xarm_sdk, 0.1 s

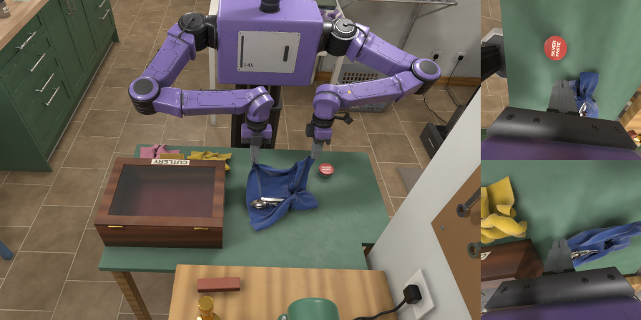R 376 -34 103, 21 0 -98, 0 100 0, 2. L 358 174 111, 17 0 -98, 98 0 17, 2. Base. Camera 1150 -117 931, -68 3 -73, 0 100 4
right.set_servo_cartesian([376.5, -34.2, 103.2, 179.7, 12.1, 179.7])
right.set_gripper_position(18)
left.set_servo_cartesian([358.3, 174.2, 110.8, 170.0, 0.1, 90.2])
left.set_gripper_position(14)
base.move(0.0, 0.0, 0.0)

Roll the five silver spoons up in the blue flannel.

right.set_servo_cartesian([373.0, -34.2, 100.1, 179.7, 12.1, 179.7])
right.set_gripper_position(0)
left.set_servo_cartesian([352.6, 174.5, 105.7, 170.0, 0.1, 89.7])
left.set_gripper_position(25)
